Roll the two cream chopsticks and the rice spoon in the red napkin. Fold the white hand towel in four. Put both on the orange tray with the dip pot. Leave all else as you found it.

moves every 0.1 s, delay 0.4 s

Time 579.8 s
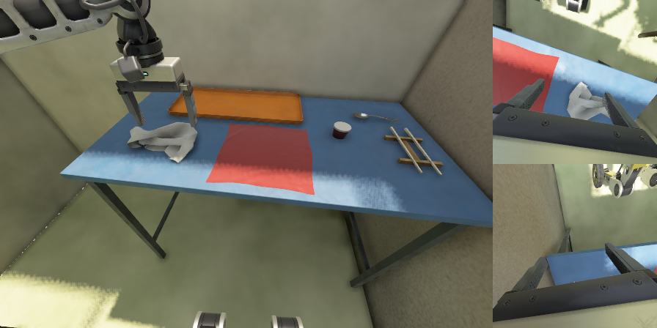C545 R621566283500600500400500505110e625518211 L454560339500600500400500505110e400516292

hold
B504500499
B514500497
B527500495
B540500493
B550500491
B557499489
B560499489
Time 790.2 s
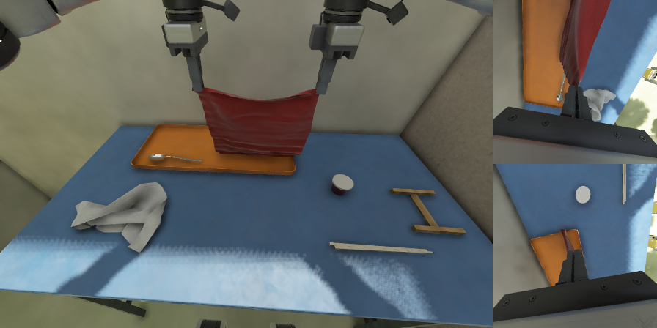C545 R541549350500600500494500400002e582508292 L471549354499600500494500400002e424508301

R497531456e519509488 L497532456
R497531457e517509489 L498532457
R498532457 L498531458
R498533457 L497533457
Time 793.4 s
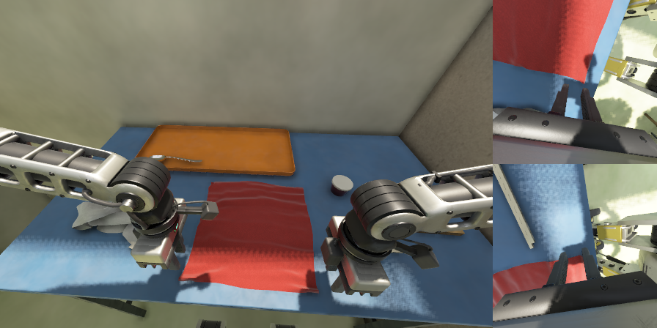C545 R544608274499599488494488401028e613532273 L461607285501599488494488401024e392531288

R540504521505500499500 L483494550503500498500
R531511516 L482494551503500498500
R520516510 L482494550502500497500
R509512505 L482494550502500497500
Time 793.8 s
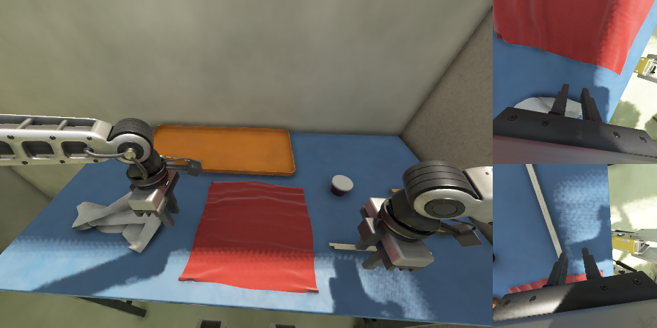C545 R563606283499600495493495400028e624531253 L453604307505599491494491401024e387530283

L482495550503500498500
L482494551503500498500
L482496550503500498500
R500500500 L483505548503500498500
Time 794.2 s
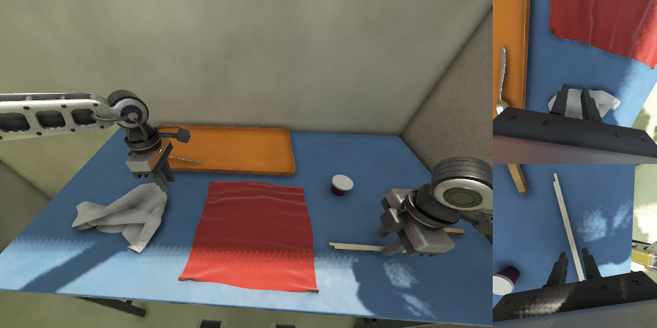C545 R577611291500600499493499400028e627532243 L444600332510599494493495400024e390529286

L485515545
L488521536
L492521526
L496513513
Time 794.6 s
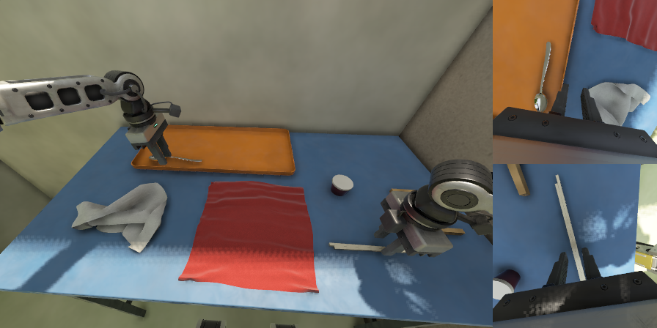C545 R577611291500600500493500400028e626532244 L437598352513599497493498400024e396531291

L498505504
hold
hold
R500507500 L500506502497499500500
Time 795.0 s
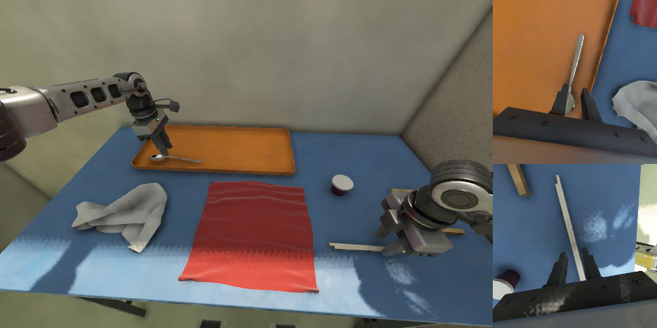C545 R577611291500600500493500400028e626532244 L432606368514599498493499400024e410538300

R500513500 L501511503493499500500
R500514501 L502515502493500501500
R500511501 L501516500495500501500
R500508500 L500514499497500500500
